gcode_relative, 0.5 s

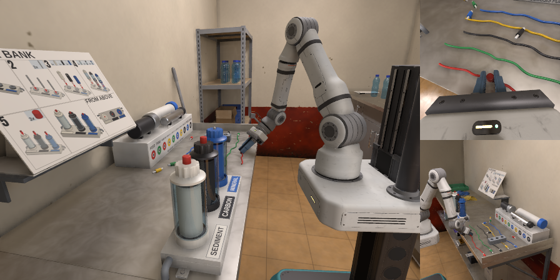R 387 -252 19, 71 23 -66, 30 -95 -1, 17. Base. Camera 431 832 413, 9 -95 -30, -100 -9 -3

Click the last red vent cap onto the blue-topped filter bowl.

G91 G1 X3.9 Y13.6 Z30.0 A0.1 B0.0 C1.3 S0.3
